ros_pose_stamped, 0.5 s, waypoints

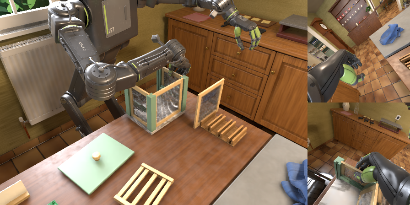R 335 67 189, -36 8 -93, 12 99 4, 2, tips 17 40 124, 23 58 124, 3 56 123, -12 58 122, -28 60 110. L 579 284 293, 33 -6 -94, -93 16 -34, 24, tips 16 -27 124, 21 -66 125, 4 -66 125, -13 -67 122, -28 -69 109. Base. Camera 781 -734 720, -45 66 -60, 83 56 -1
right_pose: {position: {x: 0.3350, y: 0.0675, z: 0.1889}, orientation: {x: -0.057, y: -0.981, z: -0.029, w: 0.184}}
right_gripper: {position: 0.0020}
right_thumb: {thumb_x: 0.0167, thumb_y: 0.0404, thumb_z: 0.1244}
right_index: {index_x: 0.0229, index_y: 0.0582, index_z: 0.1236}
right_middle: {middle_x: 0.0035, middle_y: 0.0565, middle_z: 0.1234}
right_ring: {ring_x: -0.0124, ring_y: 0.0577, ring_z: 0.1219}
right_little: {little_x: -0.0277, little_y: 0.0599, little_z: 0.1095}
left_pose: {position: {x: 0.5786, y: 0.2844, z: 0.2927}, orientation: {x: -0.635, y: 0.754, z: -0.130, w: 0.110}}
left_gripper: {position: 0.0241}
left_thumb: {thumb_x: 0.0155, thumb_y: -0.0268, thumb_z: 0.1243}
left_index: {index_x: 0.0210, index_y: -0.0660, index_z: 0.1253}
left_middle: {middle_x: 0.0037, middle_y: -0.0658, middle_z: 0.1252}
left_ring: {ring_x: -0.0129, ring_y: -0.0669, ring_z: 0.1217}
left_little: {little_x: -0.0275, little_y: -0.0686, little_z: 0.1093}
base: {forward: 0.0000, left: 0.0000, turn_left: 0.000}

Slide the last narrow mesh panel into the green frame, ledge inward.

right_pose: {position: {x: 0.3359, y: 0.0669, z: 0.1934}, orientation: {x: -0.057, y: -0.981, z: -0.029, w: 0.184}}
right_gripper: {position: 0.0132}
right_thumb: {thumb_x: 0.0167, thumb_y: 0.0312, thumb_z: 0.1242}
right_index: {index_x: 0.0234, index_y: 0.0662, index_z: 0.1238}
right_middle: {middle_x: 0.0032, middle_y: 0.0638, middle_z: 0.1235}
right_ring: {ring_x: -0.0124, ring_y: 0.0649, ring_z: 0.1219}
right_little: {little_x: -0.0277, little_y: 0.0665, little_z: 0.1095}
left_pose: {position: {x: 0.5786, y: 0.2844, z: 0.2925}, orientation: {x: -0.634, y: 0.754, z: -0.130, w: 0.111}}
left_gripper: {position: 0.0243}
left_thumb: {thumb_x: 0.0153, thumb_y: -0.0268, thumb_z: 0.1240}
left_index: {index_x: 0.0216, index_y: -0.0659, index_z: 0.1249}
left_middle: {middle_x: 0.0037, middle_y: -0.0659, middle_z: 0.1245}
left_little: {little_x: -0.0275, little_y: -0.0687, little_z: 0.1093}
base: {forward: 0.0001, left: -0.0001, turn_left: 0.000}
